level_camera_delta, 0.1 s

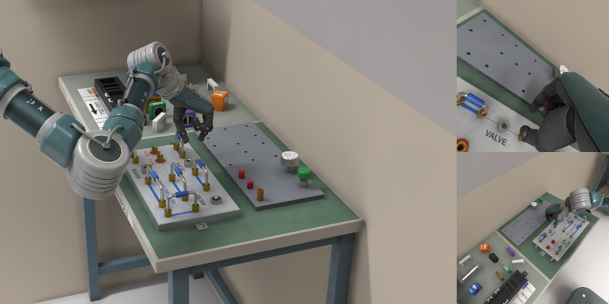R -61 752 1553, -1 100 0, 93 1 37, 11, tips 15 29 124, 15 65 125, 7 44 74, -10 41 65, -21 40 60. Base. Camera 840, 1 45 89, 100 -2 0

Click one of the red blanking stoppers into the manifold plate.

R554502486500500500501t500500500i500500500m500500500r500500500l500500499 B500500500
